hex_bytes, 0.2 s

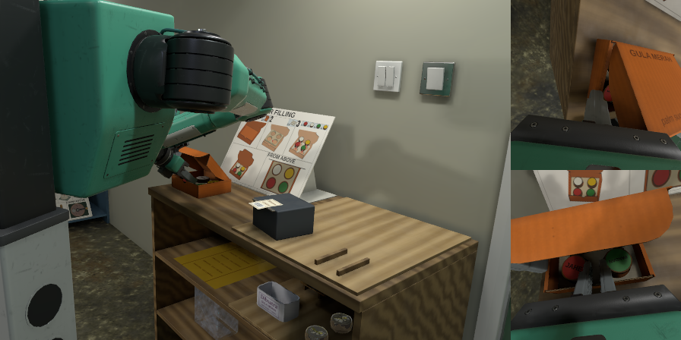R -199 375 1348, 56 67 49, 65 0 -76, 13. L -245 364 1429, 28 90 -33, 59 -43 -68, 0. Base. Camera 1216, 1 24 97, 100 -3 0

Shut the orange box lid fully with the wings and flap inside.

80080075F7F18097FBE1B800800800800800800FFF800800800
